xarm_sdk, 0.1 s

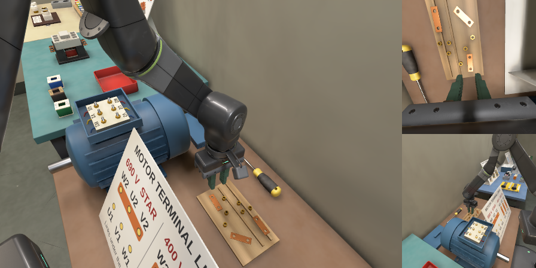R 564 -62 101, -1 -1 -100, -95 31 0, 24. Base. Camera 270 -278 629, 52 49 -70, 69 -72 1
arm.set_servo_cartesian([563.8, -62.4, 101.1, 179.8, -0.5, -107.9])
arm.set_gripper_position(186)
base.move(0.0, 0.0, 0.0)

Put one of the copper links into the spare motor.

arm.set_servo_cartesian([562.9, -64.3, 86.1, 180.4, -0.1, -108.9])
base.move(-0.1, 0.0, 0.0)
